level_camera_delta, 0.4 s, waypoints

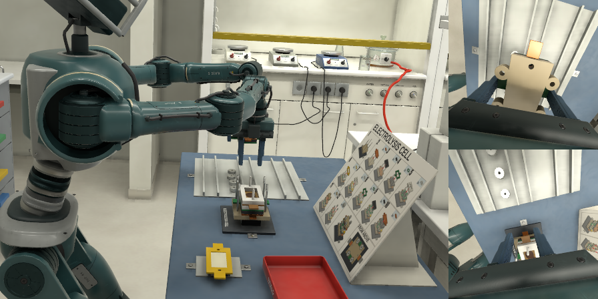R 99 487 1523, 0 100 0, 100 0 4, 42. L 94 479 1729, 0 100 -1, 100 0 4, 95. Base. Camera 619, 2 29 96, 100 -5 0

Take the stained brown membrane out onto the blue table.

R498533457500501500500 L499499498500500500490 B500500500
